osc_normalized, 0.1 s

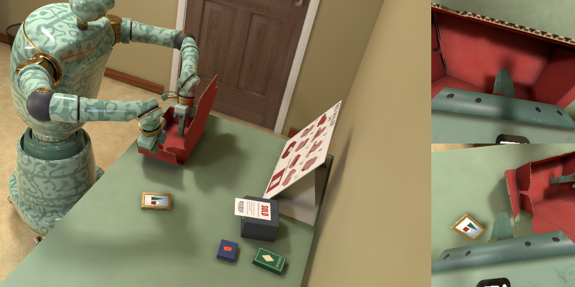R 594 -253 897, -2 37 -93, -3 93 37, 0. L 575 38 778, 7 -26 -96, -4 96 -27, 0. Base. Camera 1063 -1344 1830, -19 78 -59, 93 34 15

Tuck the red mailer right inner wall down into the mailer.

[-0.005, 0.007, -0.110, 0.059, 0.004, -0.005, 1.00, 0.000, 0.000, 0.000, 0.000, 0.000, 0.000, 1.00, 0.000, 0.000, 0.000]
